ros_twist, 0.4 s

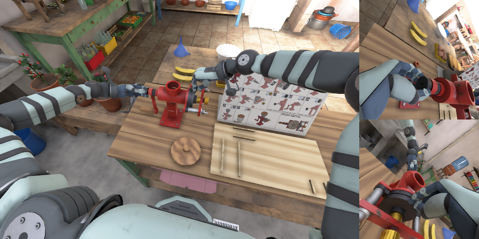R 543 48 221, 5 25 -97, 16 95 26, 0, tips 13 44 98, 23 41 105, 4 35 99, -8 34 51. L 537 267 171, 0 -100 -1, -80 -1 60, 22, tips 12 -24 104, 19 -60 105, 3 -59 105, -11 -55 102. Base. Camera 122 17 607, 56 13 -82, 23 -97 0

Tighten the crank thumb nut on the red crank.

right_twist: {linear: {x: 0.000, y: 0.000, z: 0.000}, angular: {x: 0.00, y: 0.00, z: 0.00}}
right_gripper: {position: 0.000}
right_thumb: {thumb_x: 0.000, thumb_y: 0.000, thumb_z: 0.000}
right_index: {index_x: 0.000, index_y: 0.000, index_z: 0.000}
right_middle: {middle_x: 0.000, middle_y: 0.000, middle_z: 0.000}
right_ring: {ring_x: 0.000, ring_y: 0.000, ring_z: 0.000}
left_twist: {linear: {x: -0.001, y: 0.002, z: 0.000}, angular: {x: 0.01, y: -0.55, z: 0.01}}
left_gripper: {position: 0.008}
left_thumb: {thumb_x: 0.001, thumb_y: 0.008, thumb_z: 0.004}
left_index: {index_x: 0.001, index_y: -0.007, index_z: 0.003}
left_middle: {middle_x: 0.002, middle_y: -0.002, middle_z: 0.001}
left_ring: {ring_x: 0.000, ring_y: 0.000, ring_z: 0.000}
cmd_vel: {linear: {x: 0.000, y: 0.000}, angular: {z: 0.000}}
